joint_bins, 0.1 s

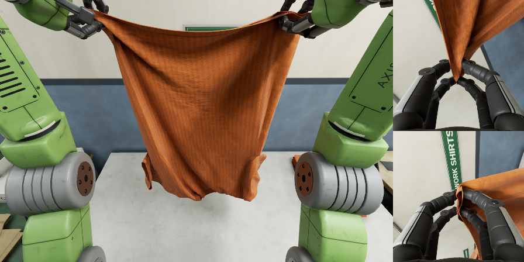R joints 9 47 80 57 136 151 -53, 561 -200 811, 93 14 -33, -35 9 -93, 0, tips 19 -2 147, 18 12 147, -18 7 148, -18 -7 148. L joints 10 48 80 57 134 153 90, 558 209 810, 93 -12 -34, -24 49 -84, 0, tips 21 4 146, 18 -5 147, -18 -7 148, -18 3 146. Torso joints 786. Base. Head 0 37. Camera 121 0 847, 79 0 -61, 0 -100 0

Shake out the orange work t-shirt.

125 129 118 133 131 116 133 1 128 128 128 128 128 128 128 128 128 128 128 128 125 129 116 135 132 116 134 0 128 128 128 128 128 128 128 128 128 128 128 128 128 128 128 128 128 128
